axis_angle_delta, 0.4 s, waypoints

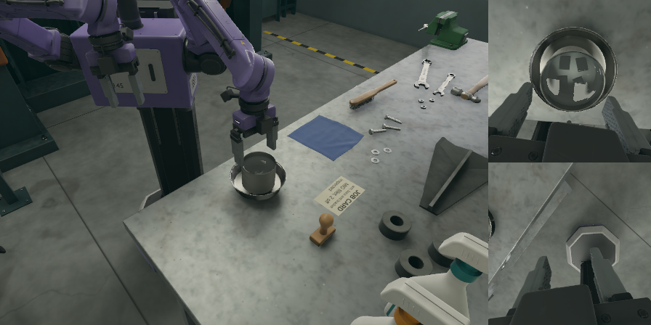R 381 81 232, 12 10 -99, 9 -99 -9, 54. L 414 395 109, 6 4 -100, 64 -77 0, 94. Camera 1023 405 618, -74 -5 -67, -6 100 -1

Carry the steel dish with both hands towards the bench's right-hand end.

right position: 4.2 10.1 -5.1; rotation: 0.60 -0.67 0.43 20.3; gripper: 1.5
left position: -1.8 2.1 1.1; rotation: -0.89 -0.46 0.00 6.3; gripper: 4.2
